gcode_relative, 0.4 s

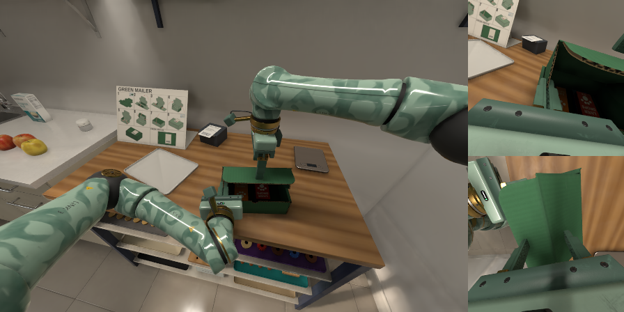R 494 8 197, -1 1 -100, 99 16 -1, 70. L 476 110 104, 96 18 -23, 19 -98 3, 3. Base. Head 11 39. Camera 151 16 503, 76 14 -63, 18 -98 0

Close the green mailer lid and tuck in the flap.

T1 G91 G1 X10.9 Y2.1 Z-33.2 A0.7 B-4.8 C0.1 S58.7
T2 G91 G1 X0.0 Y0.0 Z0.0 A0.0 B0.0 C0.0 S0.0
